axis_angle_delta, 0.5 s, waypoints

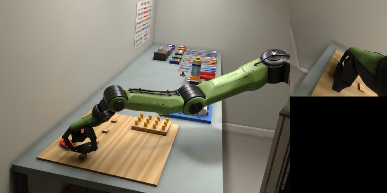R 647 -585 44, 14 6 -99, 37 -93 0, 32, tips 15 14 111, 16 79 111, 6 45 65, -10 42 58. Base. Camera 1234 87 592, -76 -54 -36, -60 80 7

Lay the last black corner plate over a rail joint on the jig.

position: 0.0 0.0 14.2; rotation: -0.18 -0.98 0.12 0.1; gripper: 1.7; thumb: 0.0 0.3 0.0; index: 0.0 -0.3 0.0; middle: 0.0 0.0 0.0; ring: 0.0 0.0 0.1
base: 0.0 0.0 0.0
